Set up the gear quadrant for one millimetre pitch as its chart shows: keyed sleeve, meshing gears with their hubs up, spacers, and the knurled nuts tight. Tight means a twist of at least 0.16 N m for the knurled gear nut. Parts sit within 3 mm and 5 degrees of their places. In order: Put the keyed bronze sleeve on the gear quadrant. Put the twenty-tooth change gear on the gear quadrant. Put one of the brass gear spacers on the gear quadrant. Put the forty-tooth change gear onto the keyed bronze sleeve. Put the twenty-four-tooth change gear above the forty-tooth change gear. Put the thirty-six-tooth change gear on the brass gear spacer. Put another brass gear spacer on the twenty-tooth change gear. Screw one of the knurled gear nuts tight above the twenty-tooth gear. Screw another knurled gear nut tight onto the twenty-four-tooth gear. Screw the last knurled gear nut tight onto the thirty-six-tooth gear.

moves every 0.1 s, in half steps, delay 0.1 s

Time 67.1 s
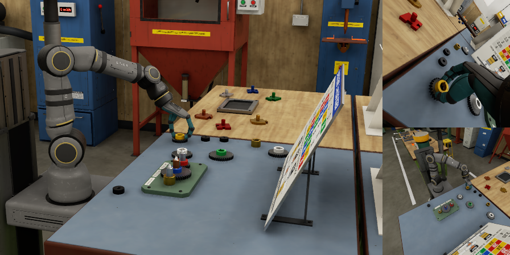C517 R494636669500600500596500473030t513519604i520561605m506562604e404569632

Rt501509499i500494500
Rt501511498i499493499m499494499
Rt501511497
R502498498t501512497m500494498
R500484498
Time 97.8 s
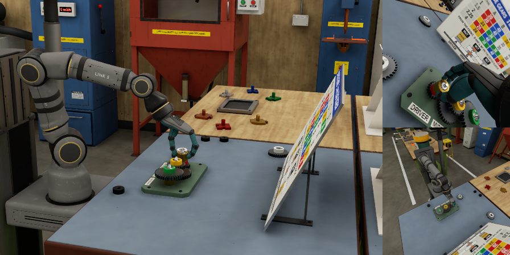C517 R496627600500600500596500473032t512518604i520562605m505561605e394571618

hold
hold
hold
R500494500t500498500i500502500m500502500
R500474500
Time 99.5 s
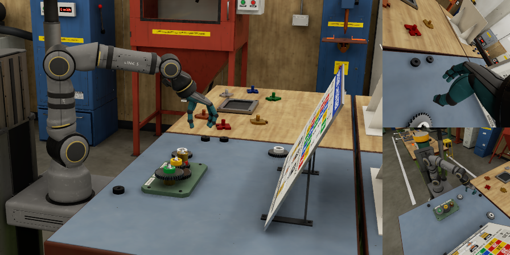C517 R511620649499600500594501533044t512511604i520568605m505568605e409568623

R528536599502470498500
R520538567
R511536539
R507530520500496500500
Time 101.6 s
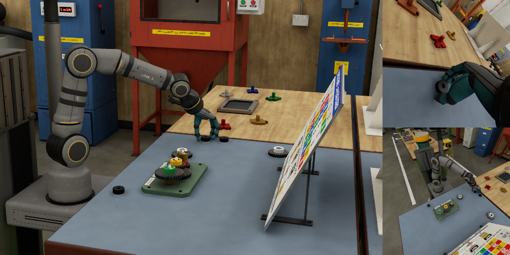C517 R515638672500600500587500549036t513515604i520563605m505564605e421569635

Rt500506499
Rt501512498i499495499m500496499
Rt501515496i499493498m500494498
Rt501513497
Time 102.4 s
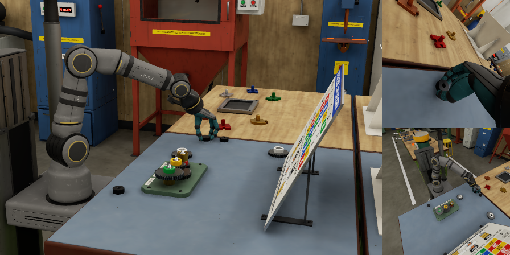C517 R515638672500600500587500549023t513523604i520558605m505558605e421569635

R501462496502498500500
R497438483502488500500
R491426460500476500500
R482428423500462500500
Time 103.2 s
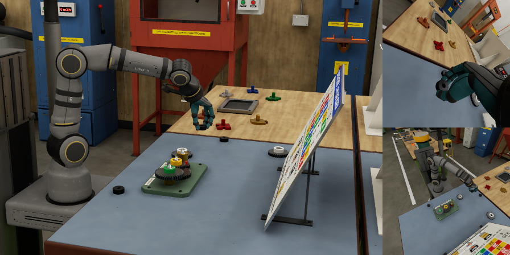C517 R510623654500600500569500572023t513522604i520558605m505558605e417568629

R460476340502420500500e558510515
R460476340500422500500e582518519
R460476342500424500500
R461480348500432500500
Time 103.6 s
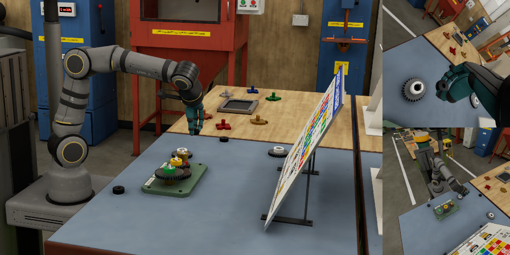C517 R504619629500600500533500594023t513522604i520558605m505558605e423570629

R463486359500440500500
R468494378502452502500
R474502400502464502500
R481512429
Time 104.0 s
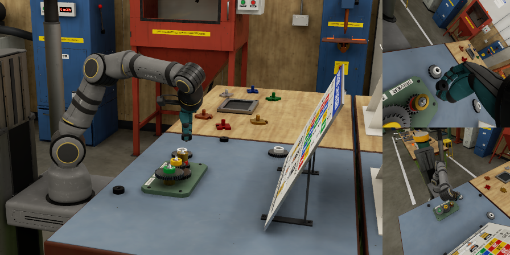C517 R498617607501600500502500600023t513522604i520558605m505558605e437574628

R488520455
R494520477e505502487
R498518487e499500492
R499512494t500513497i500494499m500495499
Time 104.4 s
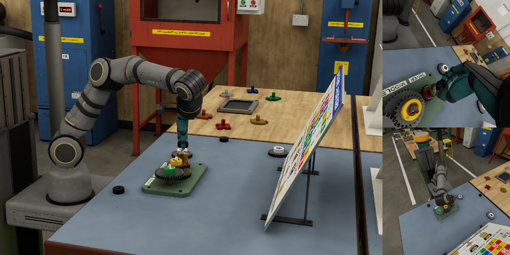C517 R496620600500600501495499600023t513522604i520558605m505558605e442577625

R498506498498500500500
hold
hold
hold
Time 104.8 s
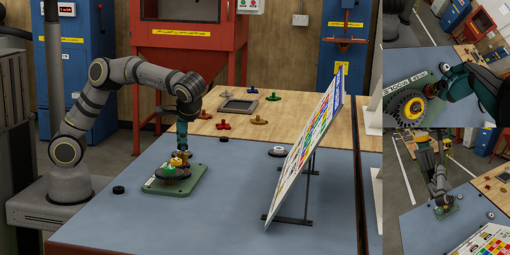C517 R496621600500600500495500600023t512523604i521558605m505559605e442577624

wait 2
R502500500t502512497m500493498
R502502500
R502504500
R500506500
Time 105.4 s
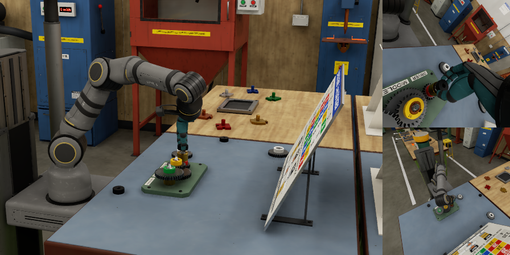C517 R496621600500600500495500600023t512523604i521558605m505559605e442577624

R500506500
hold
R500502500
hold
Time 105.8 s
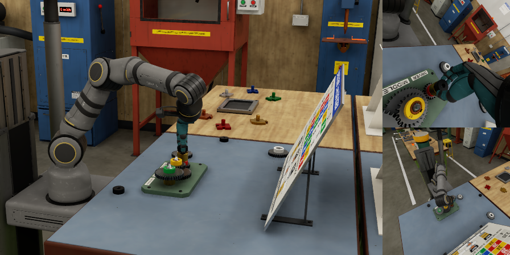C517 R496622600500600500495500600023t513522604i521558605m505558605e442577624

hold
R500500500500548500500t503516495i498492498m500494497
R500500500500596500500t503518494i498491498m500493497
R500498500500634500500t503520494i498489498m500491497
R500500500502650500500t502522493i498488497m499490497
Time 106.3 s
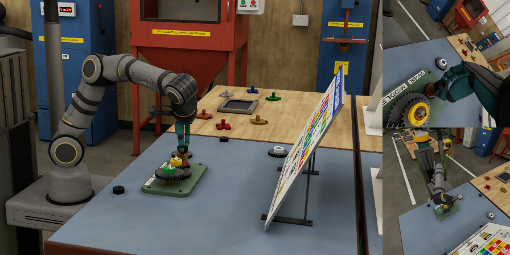C517 R496622600500600499524501597023t513523604i520558605m505557604e437574625

R500500500502656500500t502522492
R500502498502656498500t502521493i498489497m500491497
R502500498500654498500t503518495i498491498m500493498
R502498498499652496500t503515495i499492498m501494498
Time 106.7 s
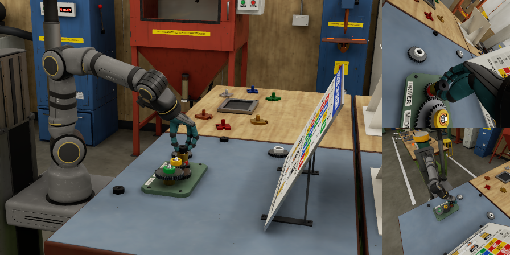C517 R496623600497600500589502546022t512523604i520557605m505557605e410568623

R502498498497650495500t503514496
R502498500497650495500t502513497i499493499m500495499
R504500501496652497500i498493498
R504500499496654499500
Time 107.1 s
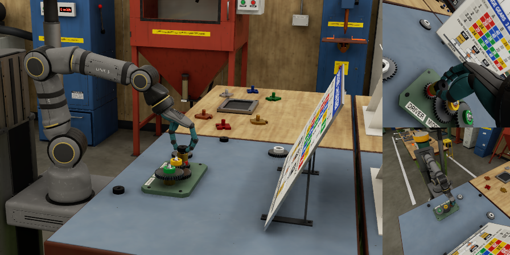C517 R496622600498600501594502465023t513523604i521558606m505558605e396569627

R505500497496658499500t503512497
R505500495496660499500
R503500494496660499500
R503500496496660501500t503511497i499494499m500495499
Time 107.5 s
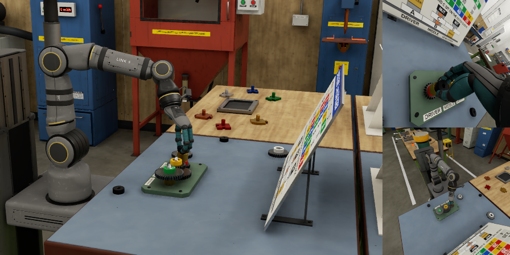C517 R496622600499600502536502407023t512522605i520557605m505557605e405568632

R503500496496660501500t501505499i500498500m500498500
R500500498495654503500t500501500i500501500m500501500
R500500498497582504500t500499500i500502500m500502500
R500500498497486504500t501499500i500502500m500502500
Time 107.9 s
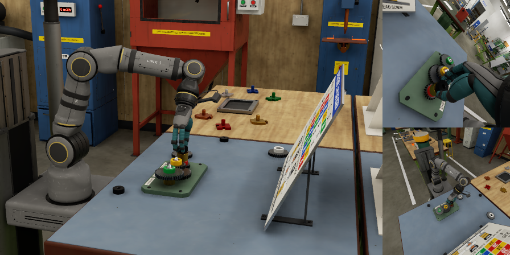C517 R497622600501600501454502411025t511521605i520558605m505559606e425570626

R498500500500408502500t501498500i500503500m500502500
R498500500500366500500t501497500i500503500m500503500
R498498500500350500500t500497500i500502500
R498498500498344500500m500501500
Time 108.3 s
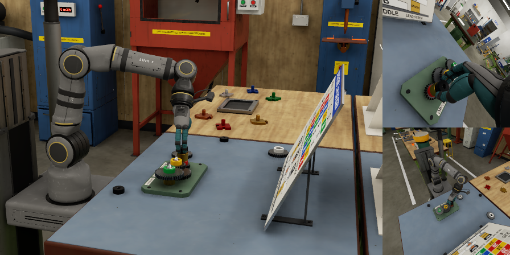C517 R497623600500600502495502400031t512518605i520561605m505561606e420569628

R498498498498342500500
R498498498498342498500
R499496496499344496500m501500500e430510471
R501496496499346494500
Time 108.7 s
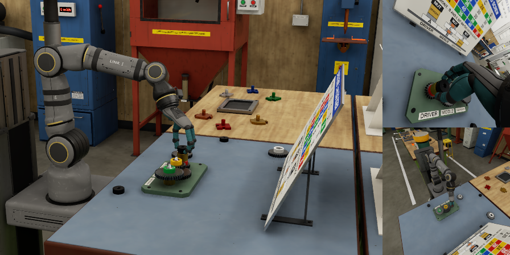C517 R496623601498600501573503432033t512517605i520562605m505562606e401569633

R501496494501348494500
R503500494501350496500
R505500495501348496500
R505498497501344496500
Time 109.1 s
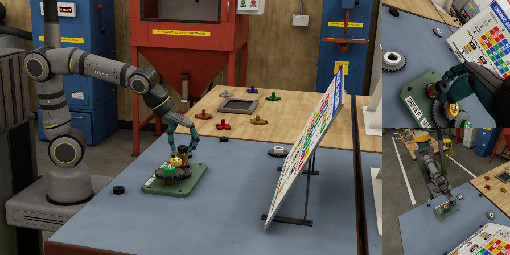C517 R496623600498600500600502507033t512517605i520562605m506562606e397570624

R504494499503342494500
R506492499503340494500t501501500i500499500m500499500
R506492501503340494500t501506500i500495500m500494500
R506496501503340496500
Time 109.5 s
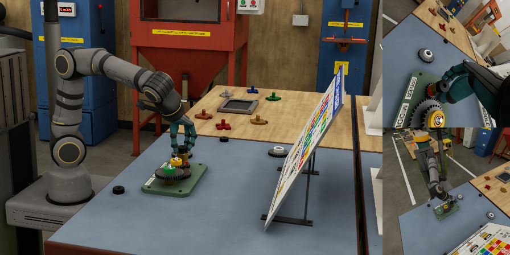C517 R496623600498600499560502580032t512517605i520561605m506562606e418569624

R504500501504400499500t500501500i500499500m500499500
R500502500506494501500t500510497i499496499m500496498
R498500500504578501500t501522493i499490497m499491496
R498500500502628500500t502528490i498487496m499488495
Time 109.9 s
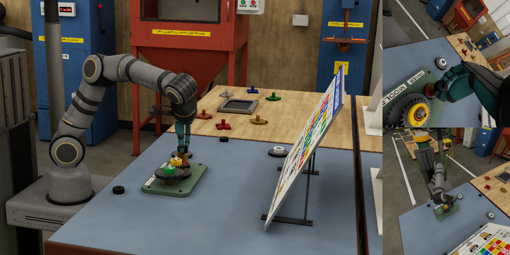C517 R496622600500600499521501598025t513521604i520558605m506558605e437574626

R498500500502648500500t504527490m499488495
R500502500502654500500t505527490i498486496m500487495
R502500500502656498500t505525490i498487496
R502498500501654496500t505523492m500488496
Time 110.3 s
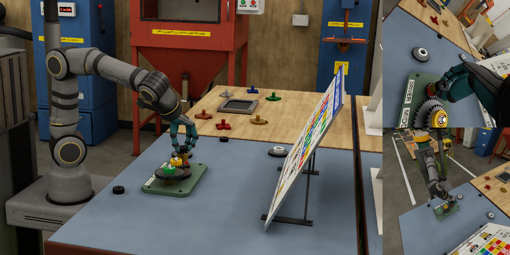C517 R496623600497600500584502554022t511523604i520557605m505557605e413568623

R502498502497652495500t504520493i498489497m500490497
R502498502497650495500t504518494i499490498
R504498501496650497500t504517495m500491497
R504500501496654497500t504516495i499491498m500491497
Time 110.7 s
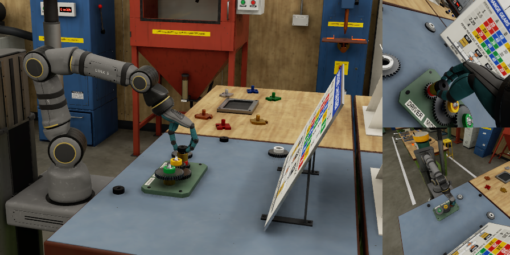C517 R496623600498600501596502473022t512523604i521558605m505558605e396570625

R504500501496656499500t504514496m500492498
R504500499496660497500t504513497i498492498m500493498
R504500499496660499500t504512497
R502500498496660499500t503511497i498493498
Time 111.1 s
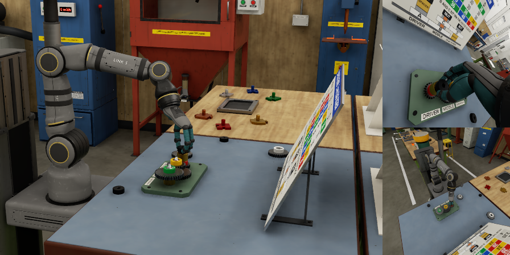C517 R496623600499600502544502410023t512522604i521558605m505558605e403569632

R502500498496660499500t502507498i499496499m500496499
R502500498496660501500t500501500i501500500m500499500
R502500498498616502500t499500500i501501500m500501500
R500500498498526502500t500499500i500502500m500502500
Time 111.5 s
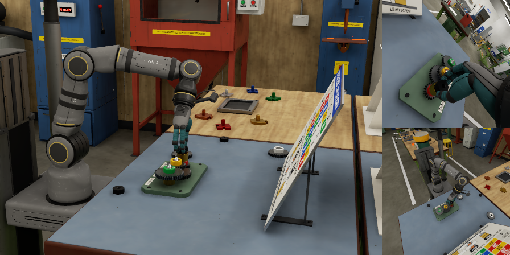C517 R496623600501600501460502408025t512521604i521558605m505558605e423570627

R500500498498438502500t500499500i500503500m500502500
R498500500500380502500t501498500i500503500m500503500
R498498498500354500500t501497500m500504500
R498498500500346500500t501497500m500502500
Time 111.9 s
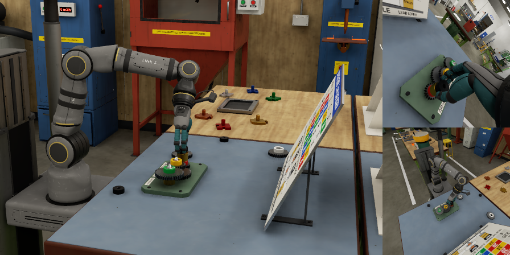C517 R497623600500600501487501401030t512519604i521561605m505561606e421569628

R498498500498342498500
R500498498498342498500i499500500m500499500
R500496498499344496500
R501496496499346496500
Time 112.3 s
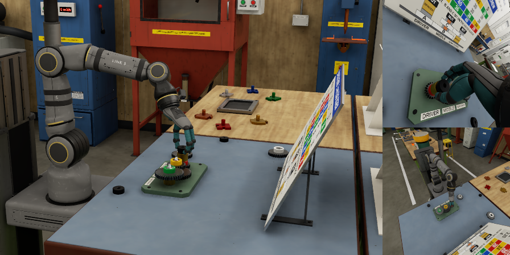C517 R496623601498600502567503426033t513517604i521562605m505562605e402569633

R501496494499348494500e475504438
R503498494501350494500
R503498494501348496500
R505498497503346496500
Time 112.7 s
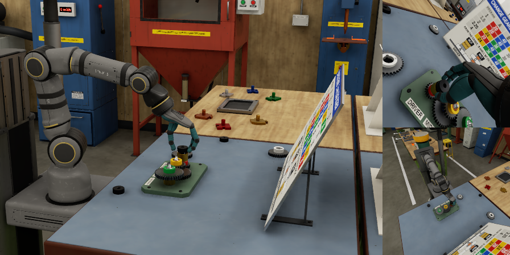C517 R496623600498600500600502499033t513517604i520562605m505562606e397569626

R505496497503344494500
R506494499503342494500
R506492501503340492500t500504500i500496500m500496500
R506494501503340494500t500505500i500495500m500499500
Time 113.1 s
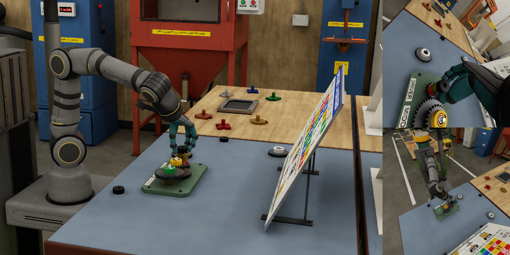C517 R496623600498600499567502575033t513517604i520562605m505562606e415568624

R504498501505354497500t500505500
R502502500504398501500t500502500i500499500m500498500
Rt501514496i499494498m500492497
R500502500504476503500t503527490i498487496m500485495
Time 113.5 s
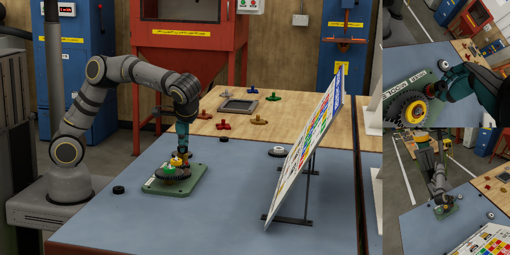C517 R496622600501600499501501600027t513520605i520559605m505560606e439575626

R500500500t503528489i498486496m500487495
Rt502524491i499488496m500490496
R500500500500500500500t502525490
R500500500500514500500
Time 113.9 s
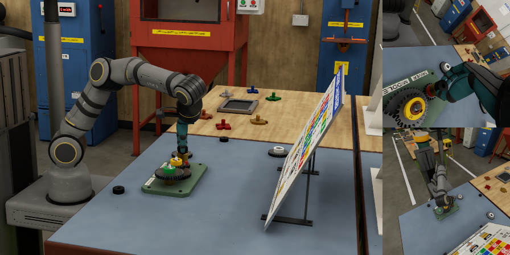C517 R496623600500600501495499600022t513522604i520557605m505556604e442577625

R500498502500558500500t501522492i498489497m500491496
R500498502500604500500t501519494i498491498m500492497
R500498500500636500500t501517495i498492498m500493498
R500500500500650500500t501516495i498493498m499494498
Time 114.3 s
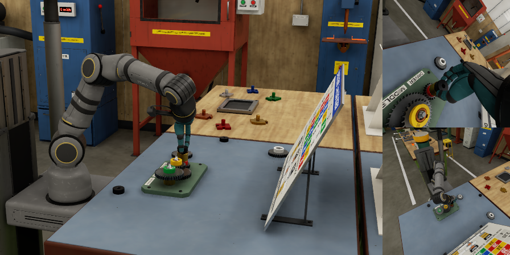C517 R496623600500600499528501596023t513522604i520557605m506556604e436574626

R500502500502656500500t502515496m499495498
R500502500502658498500t502514496i499494498
R502500500501656496500t503515496i499493498m500494498
R502498500499652496500t503520493i499489497m500491497
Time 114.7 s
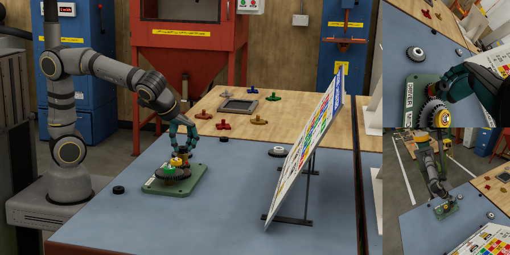C517 R496623600497600500591502542023t512523604i520558605m504558604e409568622

R502496500497650495500t504525491i498486497m500488496
R502498500497650495500t504528489i498485496m500486495
R504498499496652497500t505529488i498483495m500484494
R504500499496656497500t504527489m500485495
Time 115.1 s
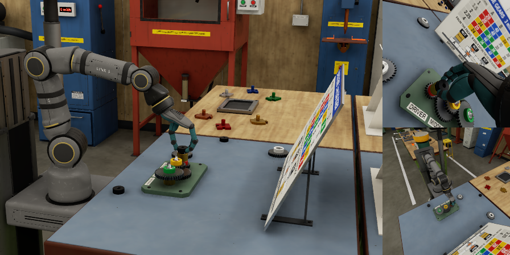C517 R496623600498600501592502462022t512524604i520558605m504558604e396569627

R504500499496658499500t504523491i498485495m500487495
R503500496496660499500t504520493i497489497m500489497
R503498496496660499500t504517494i497490497m500491497
R503498496496660499500t502512496i498493498m500494498
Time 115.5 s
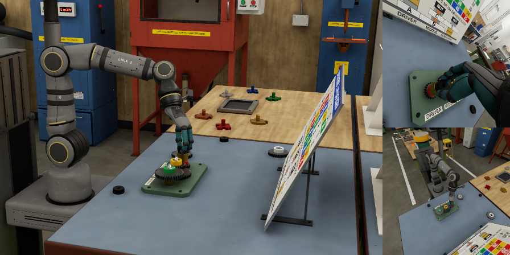C517 R496623600499600502532503405022t512523604i521557605m505557605e406568632

R503500496496660501500t500505499i500497499m500498499
R500500498496644501500t499501500i501500500m500501500
R500500498496562501500t499500500i501501500m500502500
R500500498498470502500t501499500i501502500m500502500
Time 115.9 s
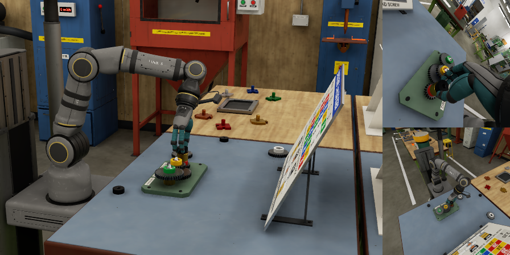C517 R496623600501600501452502412025t511521604i521558605m505559605e426570626

R498500498500396502500t501499500i500503500m500502500
R498498498500362500500t501497500i500504500m500503500
R498498500498348500500i500502500
R498498500498344500500m500500499
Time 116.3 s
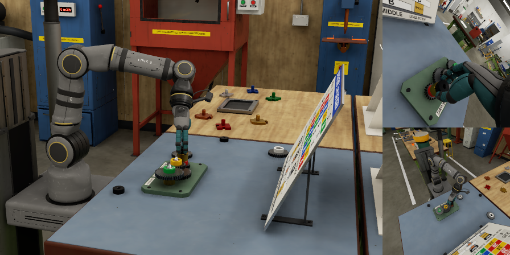C517 R497623600500600502500502400030t512519604i521562605m505561605e418569629

R498498500498342498500t500498500m500499500
R500498498498342498500i499500500m501500500e410510491
R501496496499344496500t501499500
R501496496499346494500
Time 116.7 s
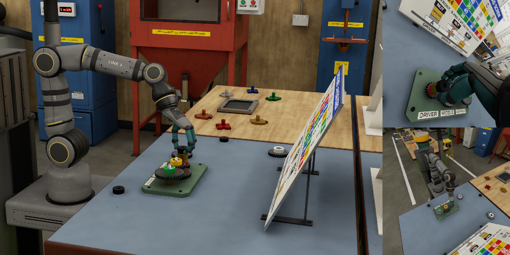C517 R496623601498600501576503435032t512517604i521562605m505562605e401569633

R503496494501348494500
R503498494501350494500
R505500495501348496500
R505498497503344496500
